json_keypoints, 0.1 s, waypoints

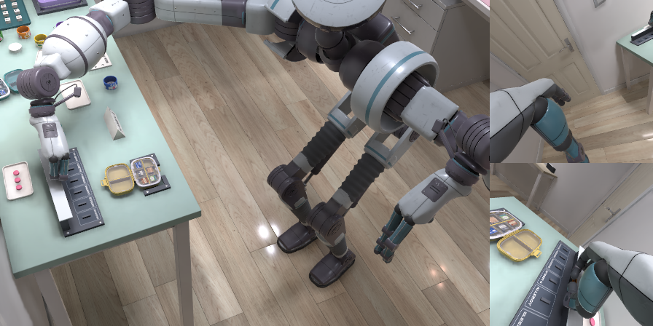R 869 -267 851, 16 3 -99, 28 96 7, 0, tips 25 43 131, 28 73 132, 9 54 89. L 420 511 1088, 0 0 -100, -100 0 0, 119, tips 21 14 152, 30 -130 154, 6 -130 154. Base. Camera 1146 823 2066, -44 -51 -74, -79 62 4
{"right": {"points": [850.5, -270.6, 969.0, 866.3, -277.1, 849.8, 872.1, -257.7, 851.2], "thumb": [25.2, 42.7, 130.7], "index": [27.6, 72.7, 131.7], "middle": [8.5, 54.0, 89.0]}, "left": {"points": [420.1, 510.7, 1208.2, 350.7, 510.8, 1088.2, 489.7, 510.8, 1088.3], "thumb": [21.4, 13.6, 151.9], "index": [29.9, -129.6, 153.6], "middle": [5.8, -130.1, 154.5]}, "base": [0.0, 0.0, 0.000]}

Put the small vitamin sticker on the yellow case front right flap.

{"right": {"points": [850.0, -267.9, 970.2, 864.3, -280.0, 850.6, 873.3, -249.6, 852.9], "thumb": [23.8, 34.1, 133.9], "index": [25.6, 79.7, 135.7], "middle": [8.5, 54.0, 92.1]}, "left": {"points": [420.4, 511.4, 1207.9, 350.9, 511.4, 1087.8, 489.9, 511.5, 1087.9]}, "base": [0.1, 0.4, 0.001]}
